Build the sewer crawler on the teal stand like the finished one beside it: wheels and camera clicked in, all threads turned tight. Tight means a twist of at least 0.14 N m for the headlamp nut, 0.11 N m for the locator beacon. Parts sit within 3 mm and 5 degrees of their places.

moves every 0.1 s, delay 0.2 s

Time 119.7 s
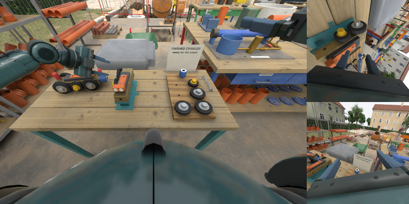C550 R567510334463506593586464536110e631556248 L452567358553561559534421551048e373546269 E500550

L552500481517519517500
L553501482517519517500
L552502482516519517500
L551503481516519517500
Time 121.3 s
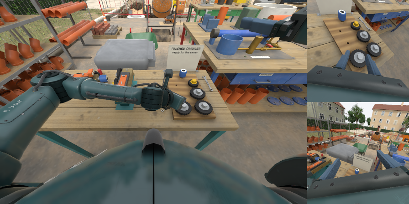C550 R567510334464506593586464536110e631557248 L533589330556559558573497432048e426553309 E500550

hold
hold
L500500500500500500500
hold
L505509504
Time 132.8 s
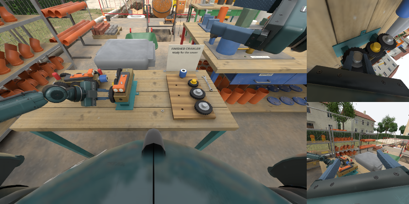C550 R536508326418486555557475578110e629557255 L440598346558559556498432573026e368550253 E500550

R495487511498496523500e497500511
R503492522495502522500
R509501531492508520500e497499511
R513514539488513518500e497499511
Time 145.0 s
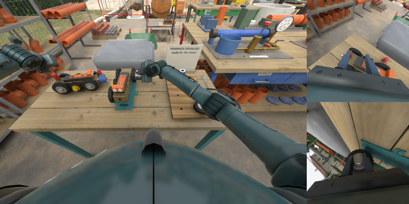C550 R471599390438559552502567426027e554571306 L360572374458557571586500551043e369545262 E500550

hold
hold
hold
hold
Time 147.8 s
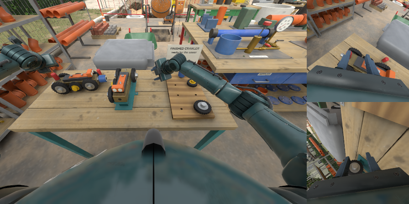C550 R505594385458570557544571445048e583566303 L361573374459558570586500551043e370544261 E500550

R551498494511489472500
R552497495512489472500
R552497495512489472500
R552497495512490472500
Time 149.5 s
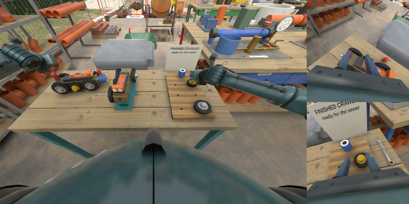C550 R561591379503557582600499497048e615554285 L361573374458558570586500551043e370544261 E500550

R503527513500500501500
R501515506e496503503
R500506502
hold
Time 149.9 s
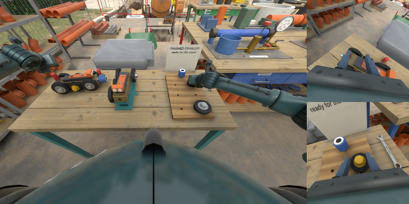C550 R563603386503558582600500497048e611558287 L361573374458558570586500551043e370544261 E500550

hold
R500500500500500500460
R500500500500500500460
R500500500500500500460
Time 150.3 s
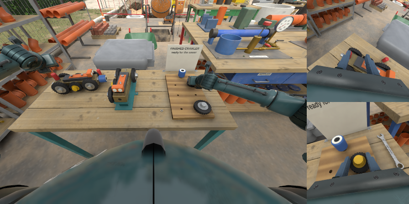C550 R563603386503557582600500497042e611558287 L361573374458558570586500551043e370544261 E500550

R500500499500500500467
hold
hold
hold
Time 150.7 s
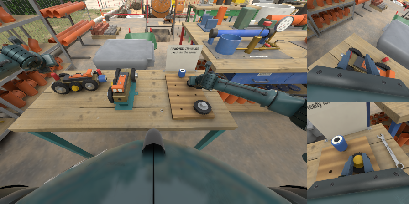C550 R563603386503557582600500497026e611558287 L361573374458558570586500551043e370544261 E500550

hold
R500487500
R498473500499500501500
R490463499497502506500
R478464497495505512500
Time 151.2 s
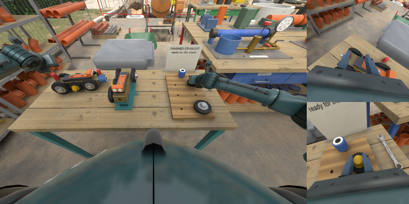C550 R562598386502558582600501497026e612555287 L361573374458558570586500551043e370544261 E500550

R463476494492508519500
R451490492489511526500
R446497491488512530500
R445499491488512530500
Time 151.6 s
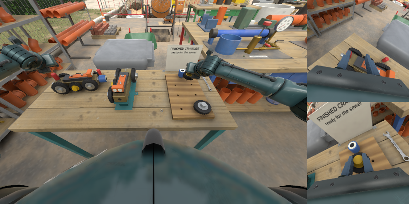C550 R548588383494567574595527484026e607553293 L361573374458558570586500551043e370544261 E500550

R445498490488512530500
R444497491488512530500
R444497491487512530500
R445496491488512530500
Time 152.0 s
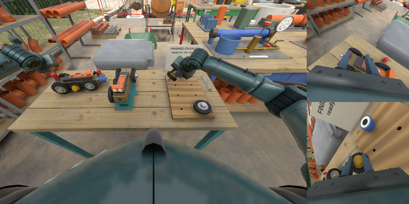C550 R520587378471573562565562457026e596558299 L361573374458558570586500551043e370544261 E500550

R445496491488512530500
R445496492488512529500
R449495492489511527500
R456495493490510524500e477516501
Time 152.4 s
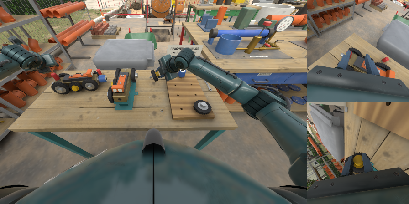C550 R496585374451567556525572435026e584567302 L361573374458558570586500551043e370544261 E500550

R470496496493507518500e484511500
R482498497496504511500
R492499498498502505500
hold
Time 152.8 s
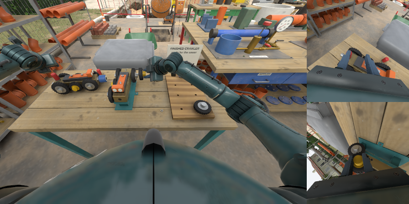C550 R485584373441560554503569427026e577572302 L361573374458558570586500551043e370544261 E500550

hold
hold
R498514497
R495527493
R494531491
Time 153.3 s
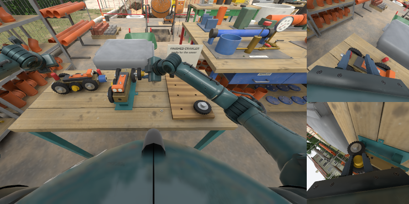C550 R484584372441560554501568427026e576573301 L361573374458558570586500551043e370544261 E500550

R495526492
R497519494
R498511497500501499500
R495505498
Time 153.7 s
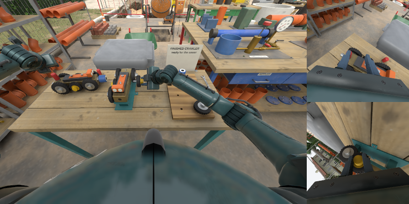C550 R482597369441560554502568427026e576579298 L361573374458558570586500551043e370544261 E500550

R492501499500500500500
R492500500
R493499500
hold
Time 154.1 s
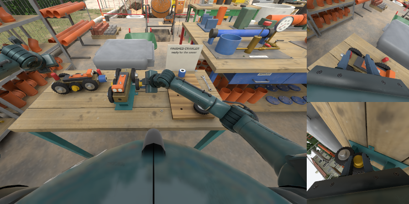C550 R480599368442560555502568427026e573580298 L361573374458558570586500551043e370544261 E500550

hold
hold
hold
R498499500
R497499500
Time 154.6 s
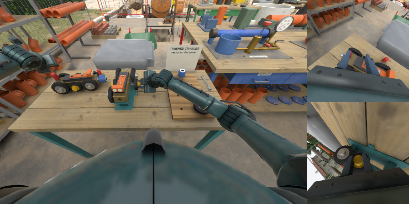C550 R478599368442560555502568427026e572580298 L361573374458558570586500551043e370544261 E500550

R495499500
R494499499
R493499499
R491500500
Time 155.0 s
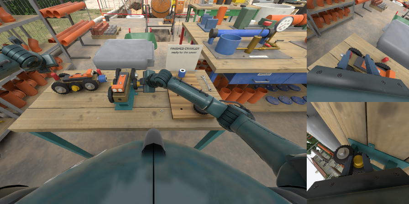C550 R476599368442560555502568427026e571580299 L361573374458558570586500551043e370544261 E500550

R489500500
R489500500
R493500500
hold
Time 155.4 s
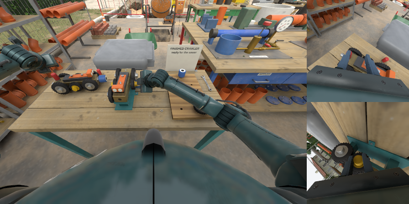C550 R473599368442560555502568427026e567580299 L361573374458558570586500551043e370544261 E500550

hold
R488499500500499502500
R480499500500497503500
R473499499501497504500
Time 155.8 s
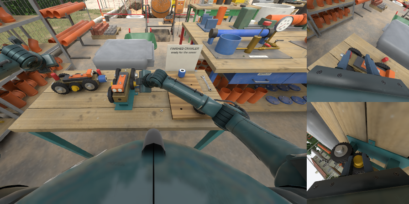C550 R472599369442560555501568427026e567580300 L361573374458557570586500551043e370545261 E500550

R467498499501497504500
R467498499501496505500
R469498499
R496502501500500499500 B500500500
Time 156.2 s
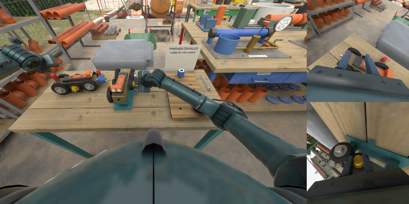C550 R470599369442561554502567426026e564579300 L360572374458557571586500551043e368545262 E500550

hold
hold
R495502502500499500500
hold
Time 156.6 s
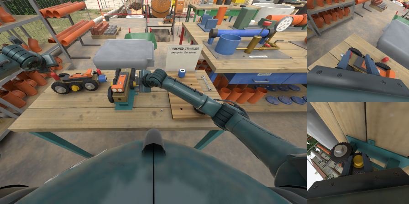C550 R472599369443561554502567426026e566579300 L361573374458557571586500551043e369545261 E500550

R495502501
R496502501
R497501501501499501500
R498501501
R499501501
hold
R500501501501499501500
hold
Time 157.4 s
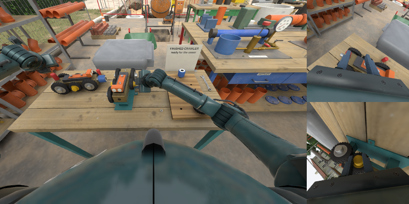C550 R472599368442561554502567426026e566579300 L361573374458558570586500551043e370544261 E500550

hold
R500501501501499500518
hold
hold
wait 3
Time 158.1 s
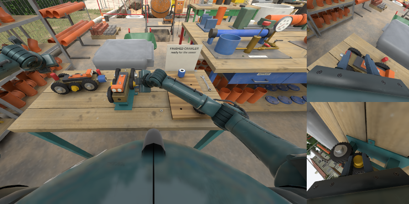C550 R472599368442561554502568426034e567579300 L361573374458558570586500551043e370544261 E500550

hold
hold
R507497498
R523490495501500499500
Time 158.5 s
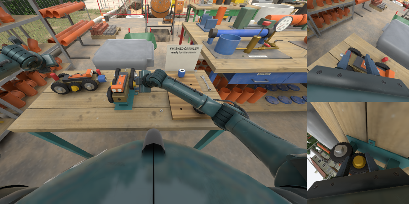C550 R472599368441560554502568427044e567580300 L361573374458558570586500551043e370544261 E500550

R537487490501499494504
R543491485501498486500
R544496481502497479500
R545499480502497476500
